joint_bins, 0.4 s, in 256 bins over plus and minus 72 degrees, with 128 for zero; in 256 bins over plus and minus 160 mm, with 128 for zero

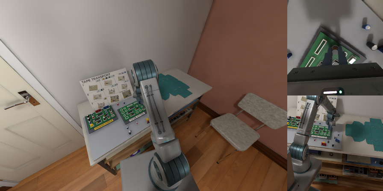R joints -7 42 -11 98 11 40 23, 595 -3 52, 0 0 -100, -53 -85 0, 15. Torso joints 511. Base. Camera 3 128 727, 70 -20 -69, -27 -96 0

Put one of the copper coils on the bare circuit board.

129 133 129 127 129 125 127 0 128 128 128 128
